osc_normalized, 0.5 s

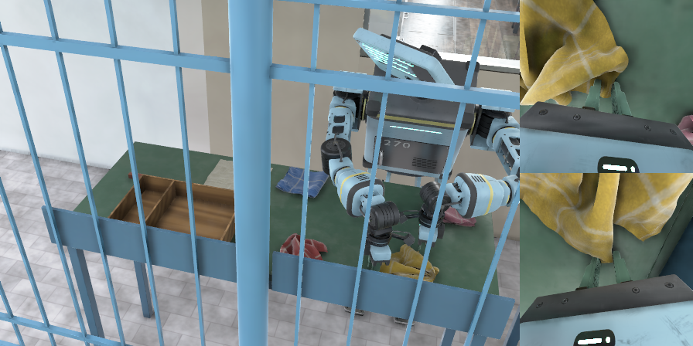R 666 -64 12, 0 0 -100, 94 35 0, 24. L 552 72 13, 4 -1 -100, -100 0 -4, 19. Base. Camera 1863 -69 1170, -79 -22 -58, -27 96 0

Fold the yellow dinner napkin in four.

[0.002, 0.001, 0.003, 0.000, 0.000, 0.000, 0.72, 0.020, 0.000, 0.000, 0.000, 0.000, 0.000, 0.73, 0.000, 0.000, 0.000]
